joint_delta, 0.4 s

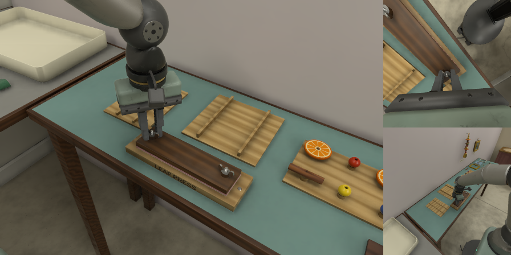R joints -36 19 -50 121 19 48 100, 441 -54 51, 0 0 -100, -81 58 0, 17. Torso joints 387. Camera 113 -354 455, 63 40 -66, 55 -83 3

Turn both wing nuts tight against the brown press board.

R511497512500494499461484
